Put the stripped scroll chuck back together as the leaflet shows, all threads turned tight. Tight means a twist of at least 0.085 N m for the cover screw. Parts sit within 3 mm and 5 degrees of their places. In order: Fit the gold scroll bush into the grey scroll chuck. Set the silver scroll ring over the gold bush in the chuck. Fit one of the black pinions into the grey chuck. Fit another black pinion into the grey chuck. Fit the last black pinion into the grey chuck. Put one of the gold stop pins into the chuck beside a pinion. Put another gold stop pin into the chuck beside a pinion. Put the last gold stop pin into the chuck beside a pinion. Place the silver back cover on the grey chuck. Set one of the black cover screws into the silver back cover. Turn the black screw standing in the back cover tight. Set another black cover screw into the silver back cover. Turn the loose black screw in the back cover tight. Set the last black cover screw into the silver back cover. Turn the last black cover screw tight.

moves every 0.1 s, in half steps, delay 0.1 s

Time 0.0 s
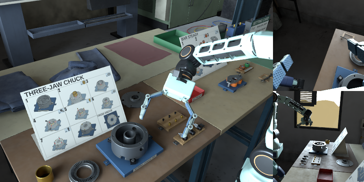C533 R528631397462559429407478531138e611555389

hold
R492502500500502500500
R480508501500504500492
R460516500498506502500
R440524501498510502485
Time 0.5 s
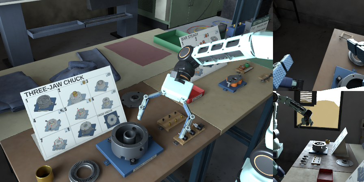C533 R524632397460558429408478533130e609556391

R418532504498516502500
R398540505496522502489
R386546502494526500500
R382548504494528500487
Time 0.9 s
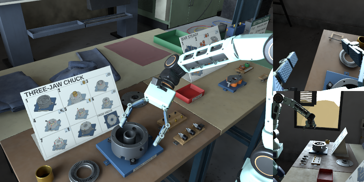C533 R503641398451556433414479546113e599558398

R382548504494528500500
R382548504494530500488
R382550502494530500500
R382552502494532498488
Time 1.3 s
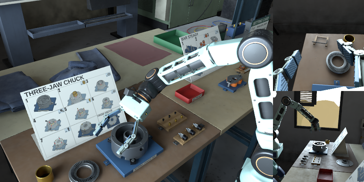C533 R478651398439553441424483563095e584564405

R384554502494532496500
R386554500492532496492
R386554500492534496500
R388556502492536496500
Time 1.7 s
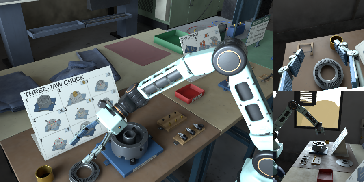C533 R453663398430553453440490579082e569573409

R394556500490534495500
R402556499490532495500
R420546500492528496500
R442532497494522498500
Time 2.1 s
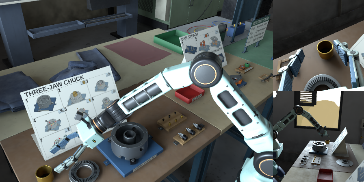C533 R432675397423554465458498591082e555585409

R462518500496514500500
R476512501498510500500
R486506501
hold
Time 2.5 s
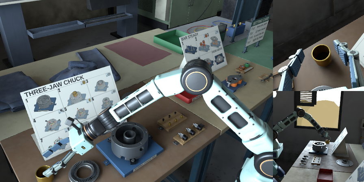C533 R426678397421553470465500594082e551589408

hold
hold
R498504500
R488520493
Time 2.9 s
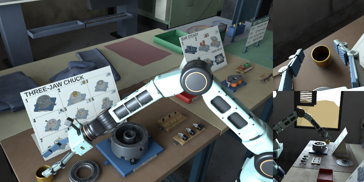C533 R426678397421553470465500594082e551589408

R477536489
R479540489
R488536495500502500500
R498520500
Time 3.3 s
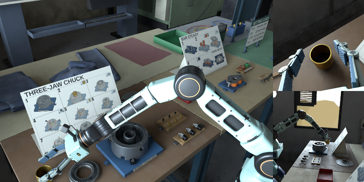C533 R422686395421553471465500594082e547595409

R500506500
hold
R500500500500500498463
hold
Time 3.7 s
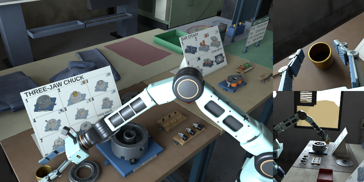C533 R422687395421553471466500594082e546596409

hold
hold
hold
hold
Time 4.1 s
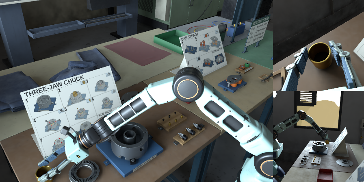C533 R422687395421554471466500594059e546595409

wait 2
R512482505
R525462513
R541430524500502502500
R555414529
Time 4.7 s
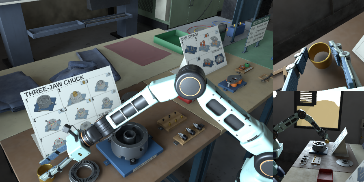C533 R425681397421554471466500594059e552589409

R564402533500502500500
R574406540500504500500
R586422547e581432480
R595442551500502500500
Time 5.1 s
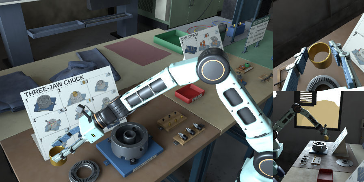C533 R440662405420553474469500595059e568573406

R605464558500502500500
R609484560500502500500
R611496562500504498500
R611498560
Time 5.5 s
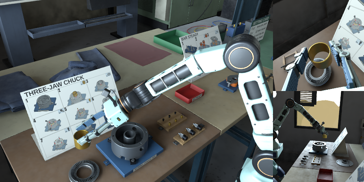C533 R460656416419553475471500596059e581566405

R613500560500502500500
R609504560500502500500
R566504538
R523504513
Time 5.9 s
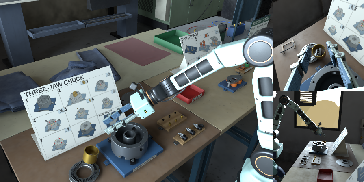C533 R484655428418553478473499596045e593561404

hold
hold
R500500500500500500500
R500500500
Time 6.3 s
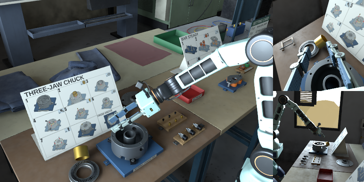C533 R487656430418553477473500596045e594560404

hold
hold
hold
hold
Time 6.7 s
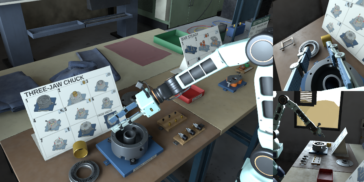C533 R487656430418553477473500596045e594560404

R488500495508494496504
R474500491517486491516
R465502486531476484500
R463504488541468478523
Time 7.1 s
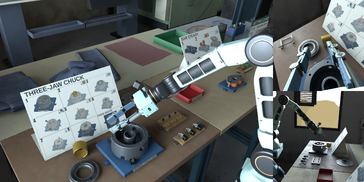C533 R484656429421557477468495595051e593561404

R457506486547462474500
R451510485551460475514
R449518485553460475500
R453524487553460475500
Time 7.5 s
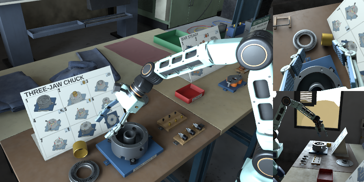C533 R475657426439577480442474577079e585563401

R460528490552460473500
R466530492552462473500
R468532492553460475500
R468534490553460475500
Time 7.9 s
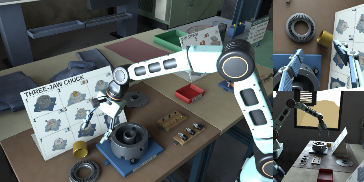C533 R465663424462593501414465538082e567571393

R468538492552460473500
R466542492552460473500
R466542492553460475500
R468540490551460475500
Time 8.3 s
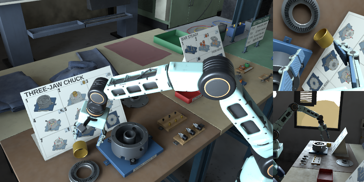C533 R458670422475594525403474503082e557578385

R472536493545466478500
R476530497537472482500
R484520497525480487500
R490512497514488493500
